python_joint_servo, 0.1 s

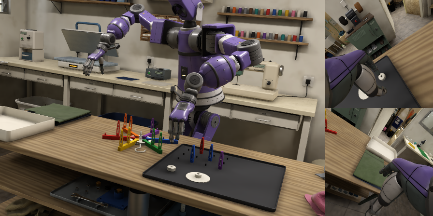R joints 20 116 -35 121 99 -17 3, 371 -389 222, 0 0 -100, 95 30 0, 96, tips 15 -12 123, 21 106 124, 4 106 125, -13 107 122. L joints 97 74 -109 90 48 -43 69, 495 468 109, 0 0 -100, -89 -46 0, 22, tips 14 -21 125, 15 -72 126, 7 -44 74, -10 -40 66. Torso joints 507. Base. Camera 1321 1367 489, -63 -75 -22, -78 62 9
right.servo_j([0.356, 2.026, -0.606, 2.114, 1.725, -0.289, 0.045])
right.gripper.move(0.096)
right.move_thumb(0.015, -0.012, 0.123)
right.move_index(0.021, 0.106, 0.124)
right.move_middle(0.004, 0.106, 0.125)
right.move_ring(-0.013, 0.107, 0.122)
left.servo_j([1.686, 1.288, -1.895, 1.579, 0.845, -0.743, 1.206])
left.gripper.move(0.022)
left.move_thumb(0.014, -0.021, 0.125)
left.move_index(0.015, -0.072, 0.126)
left.move_middle(0.007, -0.044, 0.074)
left.move_ring(-0.010, -0.040, 0.066)
torso.move(0.507)
base.move(0.000, 0.000, 0.000)

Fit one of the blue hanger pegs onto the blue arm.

right.servo_j([0.359, 2.033, -0.613, 2.121, 1.722, -0.282, 0.050])
left.servo_j([1.686, 1.293, -1.894, 1.584, 0.843, -0.743, 1.209])
left.gripper.move(0.021)
left.move_thumb(0.014, -0.022, 0.124)
left.move_index(0.015, -0.071, 0.125)
left.move_middle(0.006, -0.043, 0.074)
base.move(-0.002, 0.001, 0.000)
